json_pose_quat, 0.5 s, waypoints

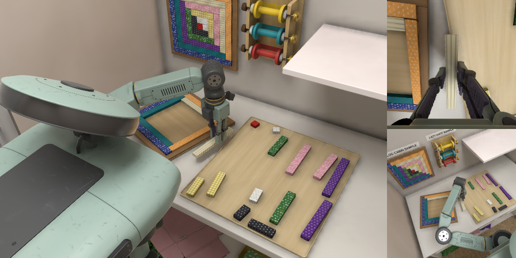R 671 32 69, 3 -1 -100, -22 -98 1, 24. Base. Camera -198 -526 939, 62 47 -63, 56 -82 -6
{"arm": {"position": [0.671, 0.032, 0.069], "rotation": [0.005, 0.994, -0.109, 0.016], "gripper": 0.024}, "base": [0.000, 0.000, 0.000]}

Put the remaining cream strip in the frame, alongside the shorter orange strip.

{"arm": {"position": [0.706, 0.142, 0.062], "rotation": [0.001, 0.989, -0.149, 0.021], "gripper": 0.014}}
